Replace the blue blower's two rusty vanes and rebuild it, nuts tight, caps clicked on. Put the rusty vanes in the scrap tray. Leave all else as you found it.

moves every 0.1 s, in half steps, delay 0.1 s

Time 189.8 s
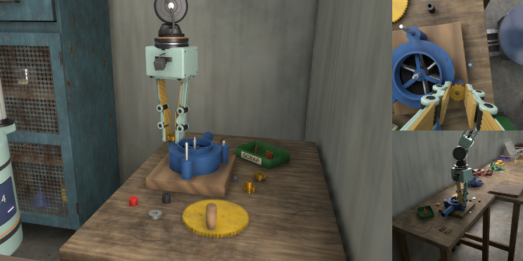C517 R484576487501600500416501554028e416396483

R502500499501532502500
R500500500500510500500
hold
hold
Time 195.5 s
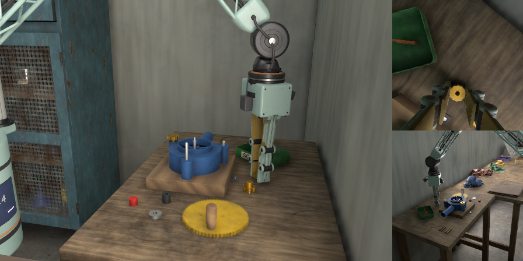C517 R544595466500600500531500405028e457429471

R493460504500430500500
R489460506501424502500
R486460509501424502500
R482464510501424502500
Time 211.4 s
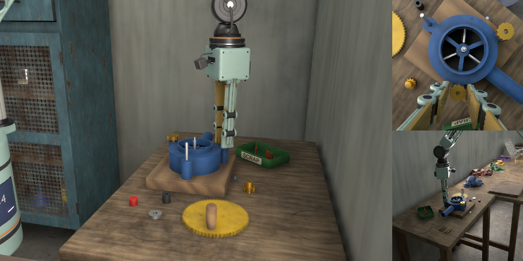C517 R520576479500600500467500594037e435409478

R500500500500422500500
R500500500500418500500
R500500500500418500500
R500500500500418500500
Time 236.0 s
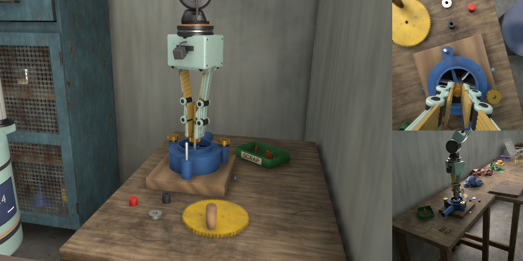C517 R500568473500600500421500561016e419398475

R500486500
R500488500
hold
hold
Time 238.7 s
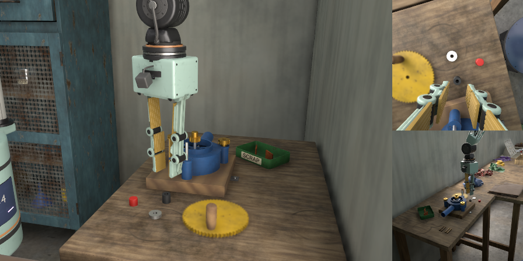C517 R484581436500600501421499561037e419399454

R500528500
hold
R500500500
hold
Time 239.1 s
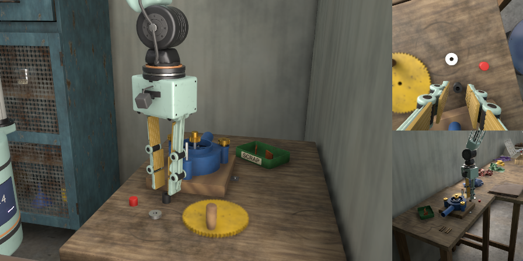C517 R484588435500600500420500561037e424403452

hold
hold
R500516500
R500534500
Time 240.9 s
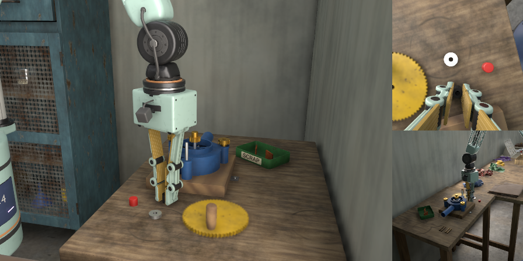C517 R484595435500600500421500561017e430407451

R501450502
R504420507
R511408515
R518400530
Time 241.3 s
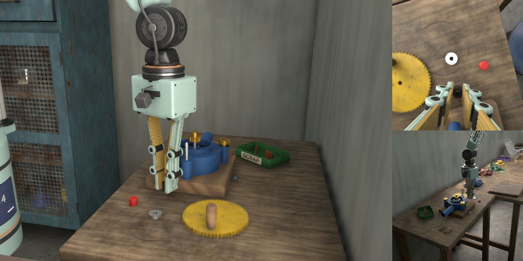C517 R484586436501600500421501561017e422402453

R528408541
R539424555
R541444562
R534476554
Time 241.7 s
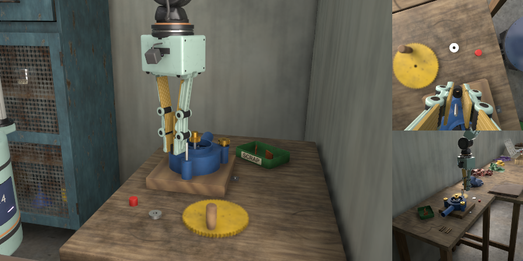C517 R489566444500600499421501561017e411394462

R524500536
R514510518
hold
hold
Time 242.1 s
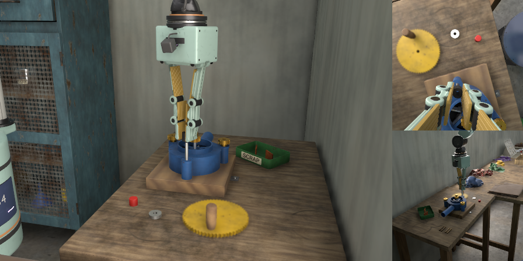C517 R495563452499600499421500561017e413395466

hold
R500504500
R500508500
R500512500
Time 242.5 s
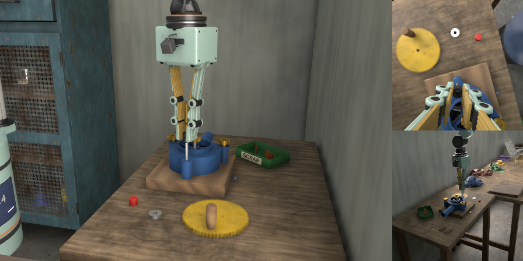C517 R495564452500600500421500561017e413395465

R500514500
R500522500
R500532500
R500538500
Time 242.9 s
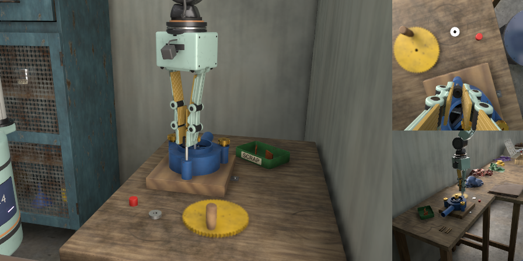C517 R495567452500600500421500561017e416396465

R500540500
R500532500
R500520500
R500508500
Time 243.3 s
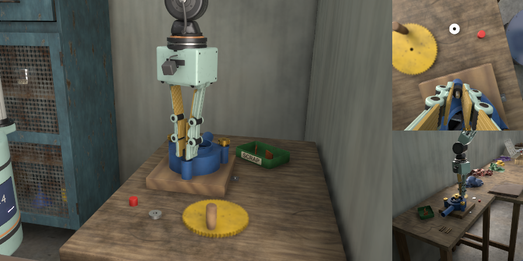C517 R495575452500600500421500561017e421400464

R500504500
hold
hold
R500504500500500500520
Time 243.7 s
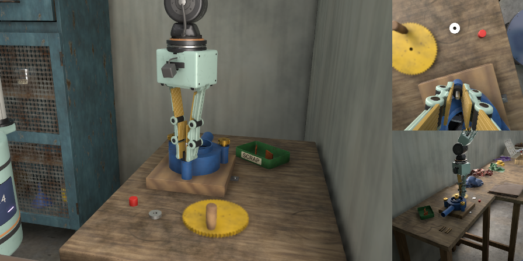C517 R495576452500600500421500561017e422400464

hold
hold
hold
hold
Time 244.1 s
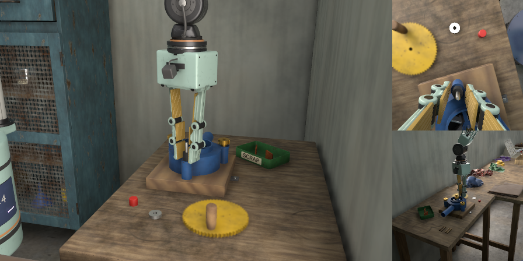C517 R495576452500600500421500561038e422400464

hold
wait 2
R500478500500500500540
R500452500500500500540
R501424496500502500540
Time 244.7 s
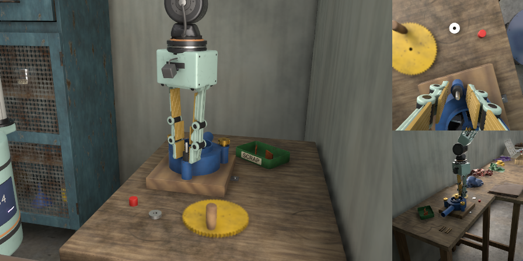C517 R495575452500600500421500561038e421399464

R505412490500502500540
R511412475500500500540
R520428458501500502540
R530466438501500502540
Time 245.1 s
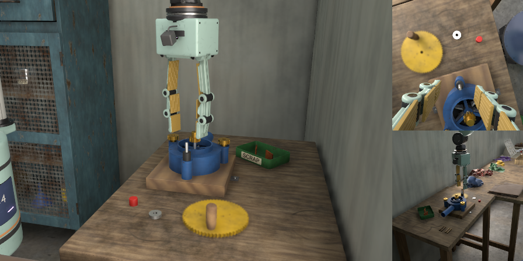C517 R496557450501600500421501561078e410393465

R537504425501500502540
R537540421500500500540
R536560423498502501535
R531574429497502499500
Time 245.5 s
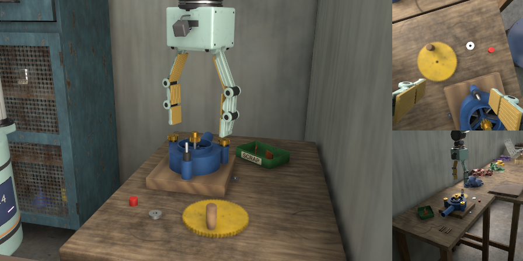C517 R503556435500600501421499561135e415397457

R530582436
R524586444
R521586455
R513572470
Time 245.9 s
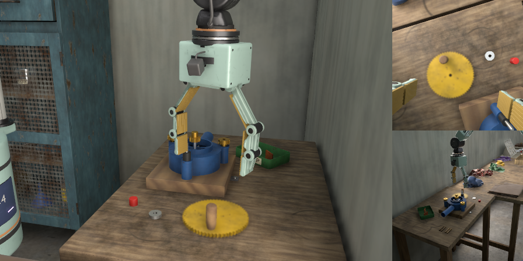C517 R509572421499600502421498562156e428407447

R506552485
R501526496
hold
R500500500
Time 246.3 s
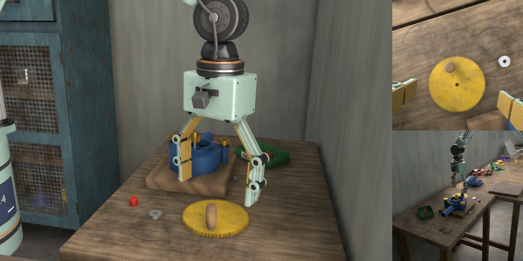C517 R511584417499600501421499562156e435413443

hold
hold
hold
R500520500
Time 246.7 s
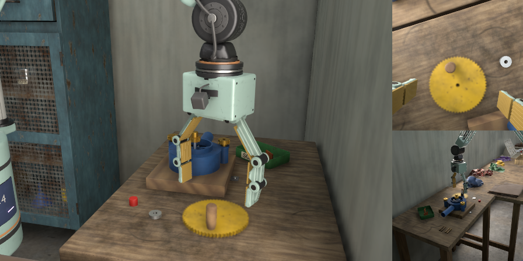C517 R511584417500600500421500562156e435413443

R500540500
R500554500
R500552500
R501544502
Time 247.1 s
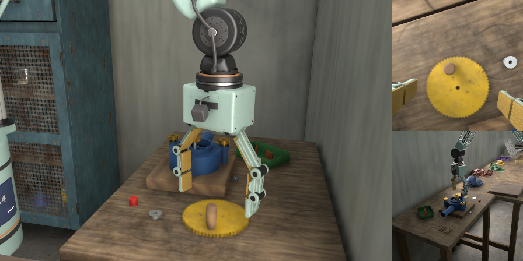C517 R511591417500600500421500562156e439417442

R501536502
R500518500
hold
hold
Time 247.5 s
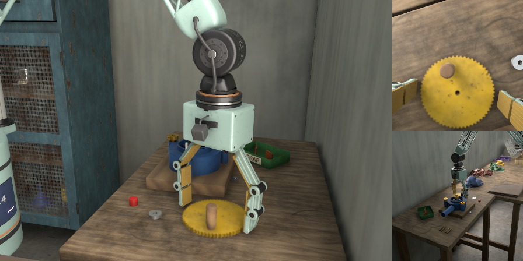C517 R511599417500600500421500562156e443421441

R500502500500500500460
R500502500500500500460
R500500500500500500460
R500498500500500500460
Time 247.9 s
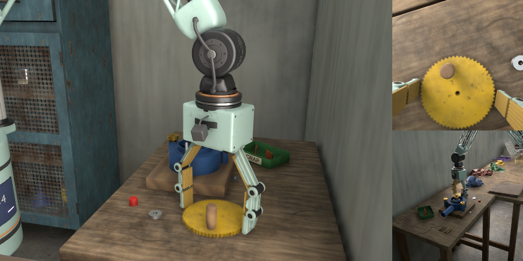C517 R511599417500600500421500562142e443421441

R500500500500500500490
R500500500500500500490
R500500500500500500490
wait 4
R500476500
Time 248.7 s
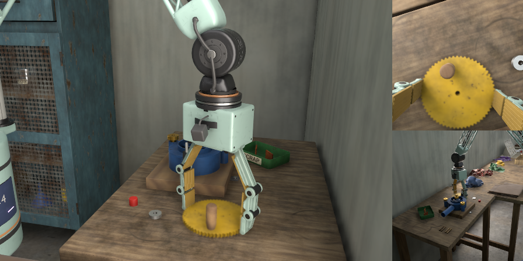C517 R511599417500600500421500562137e443421441

R499450503
R495420510
R492406520
R487400532
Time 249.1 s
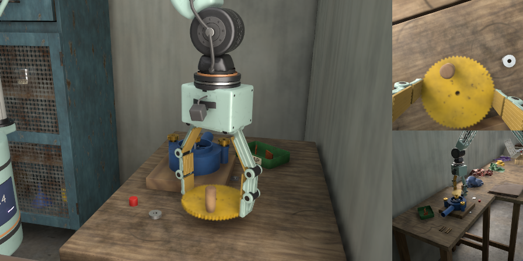C517 R511587418501600500421501562137e438415443

R480406542
R474416557
R468426569
R463444581
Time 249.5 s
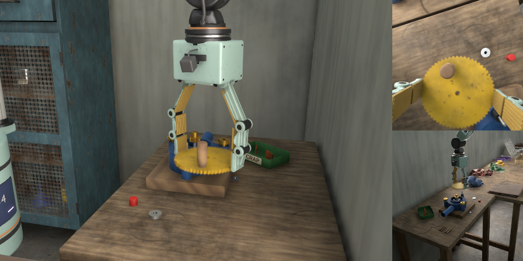C517 R506567429501600499422501562137e424403452

R460460584
R460486584
R463510579
R476528554
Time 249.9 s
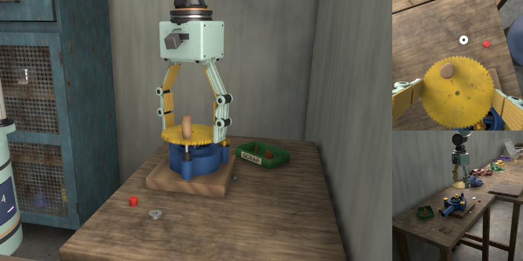C517 R497561447501600499422502562137e413395462

R486534528
R496524508
R499508503
hold
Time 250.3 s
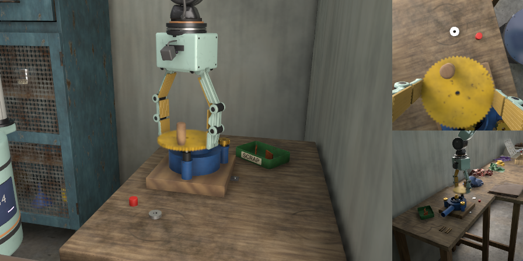C517 R495567452500600500421500562137e415396465

hold
R500504500
R500506500
R500510500
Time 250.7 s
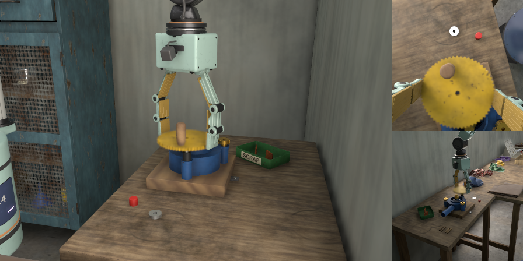C517 R495567452500600500421500562137e415396465

R500512500
R500520500
R500524500
R500524500
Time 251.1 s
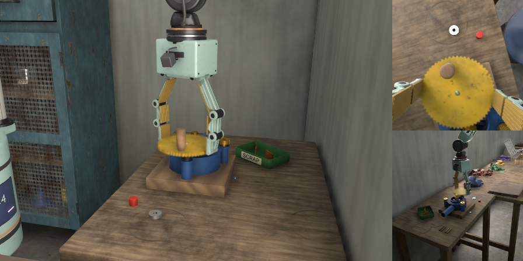C517 R495571452500600500421500562137e418397465

R500516500
R500506500
hold
hold
R500504500500500500519
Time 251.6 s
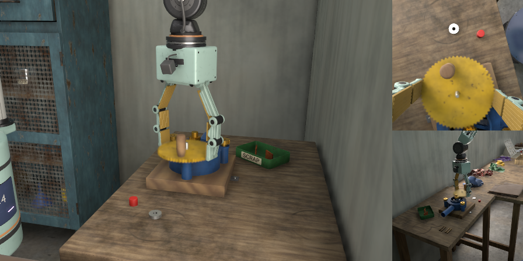C517 R495574452500600500421500562137e420399464

hold
hold
hold
hold
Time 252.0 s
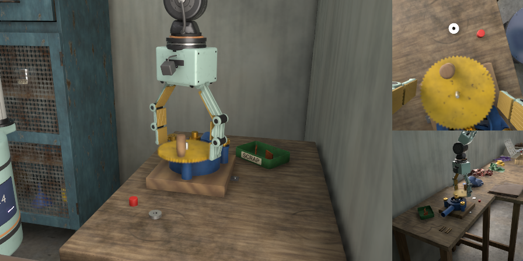C517 R495574452500600500421500562157e420399464

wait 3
R498484492
R493468484500498500460
R481460462500498500460
R470466440500500500460
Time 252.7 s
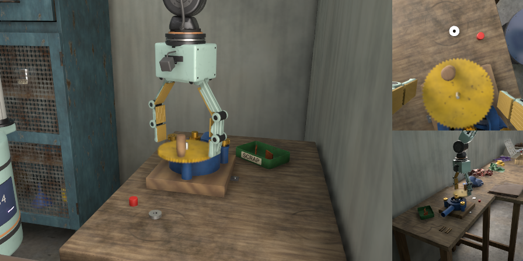C517 R494571451500600500421500561157e418398464

R463480424
R461494420498498501460
R462516422499498503460
R461534426499498503460
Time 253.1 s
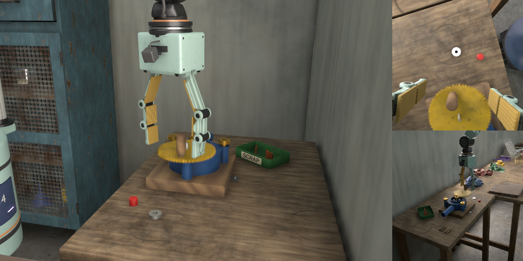C517 R487566436501600501421500561118e410394457

R469556437497498503460
R476570451496498501460
R483580468496498501469
R489578478
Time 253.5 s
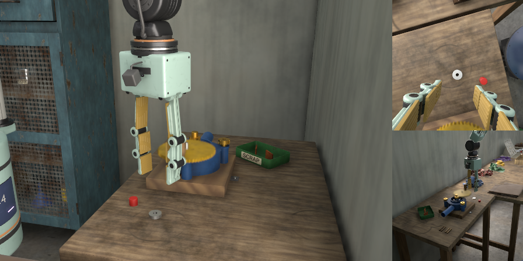C517 R480577422500600502420499559060e414398447

R495564491
R497544499
R499520503
R500506500
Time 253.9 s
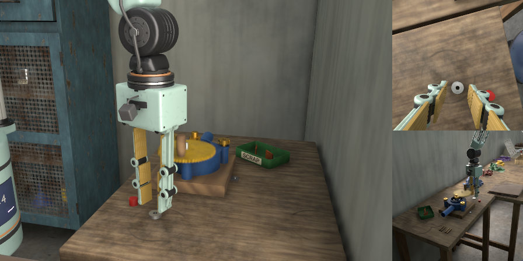C517 R479590419500600501419499559044e423405442

R500500500
hold
R500502500
R500512500
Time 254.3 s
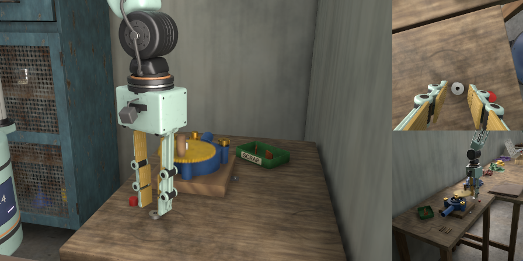C517 R479591419500600500419500559044e423405442

R500522500
R500522500
R500516500
hold
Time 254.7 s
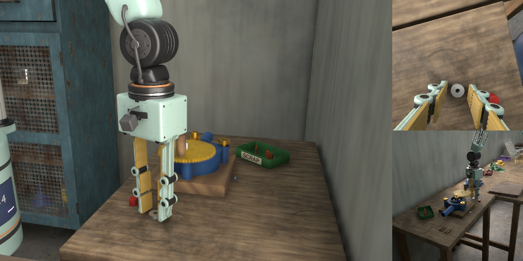C517 R479595419500600500419500559044e426407441

hold
hold
R500500500500500500460
R500500500500500500460
R500500500500500500460
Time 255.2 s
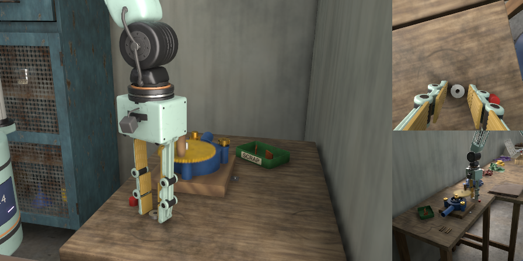C517 R479596419500600500419500559044e427408441

R500500500500500500460
R500500500500500500469
hold
hold
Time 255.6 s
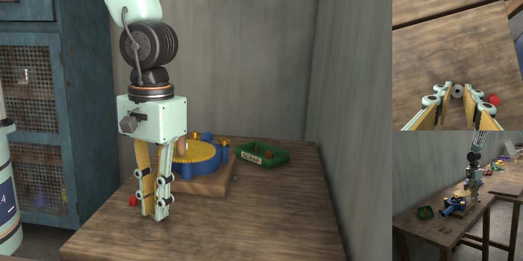C517 R479596419500600500419500559025e427408441

hold
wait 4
R500478500
R501454502
R502426506
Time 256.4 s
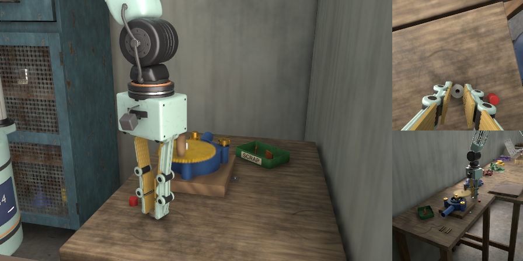C517 R479593419500600500419500559025e425407441

R505412509
R509400516
R512402523
R516406530
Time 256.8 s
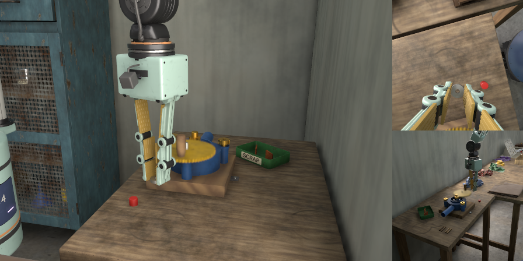C517 R480573422501600499419501559025e413397448

R521408537
R524414547
R527422556
R534436567
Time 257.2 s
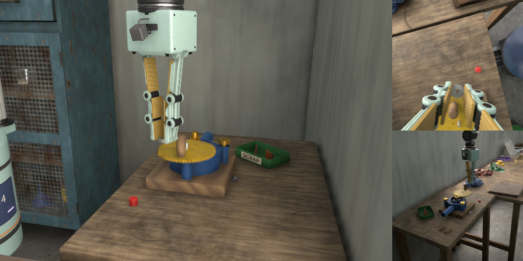C517 R484554431500600499419501559025e402390457

R537456574
R539490574
R534526565
R526562548
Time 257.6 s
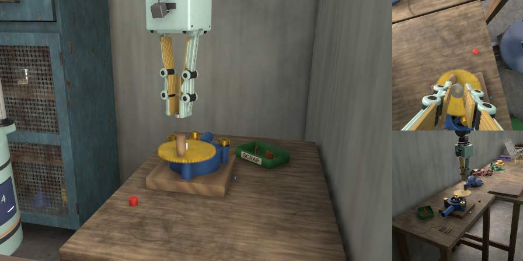C517 R492547446500600498419501559025e400389464

R517580532
R508574518
R502552506
R500526500
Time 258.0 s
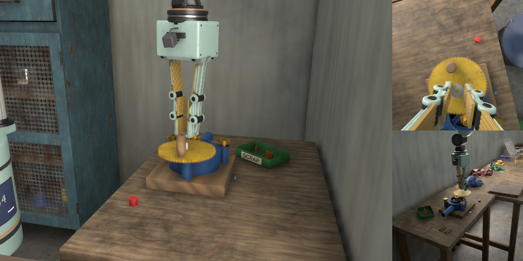C517 R495562452499600500419500559025e412394466

hold
hold
R500500500
hold
R500504500
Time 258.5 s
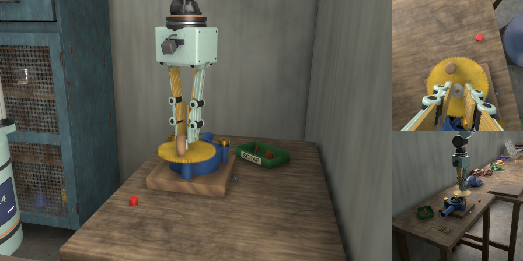C517 R495564452500600500419500559025e413395465

R500508500
R500512500
R500512500
R500514500
